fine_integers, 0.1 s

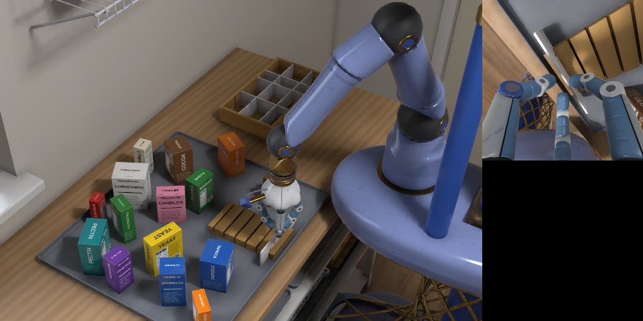R 261 286 79, 0 0 -100, 50 -86 1, 22, tips 0 -19 147, 16 9 146, -16 10 147. Base. Camera -265 1335 1273, 39 -65 -65, -85 -52 1
26075,28563,7855,30281,8165,39,2153,0,-1888,14680,1612,922,14635,-1620,964,14676,0,0,0

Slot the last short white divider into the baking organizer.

26145,28689,7550,30396,8123,160,2165,0,-1884,14633,1572,970,14632,-1656,990,14683,19,-4,-1
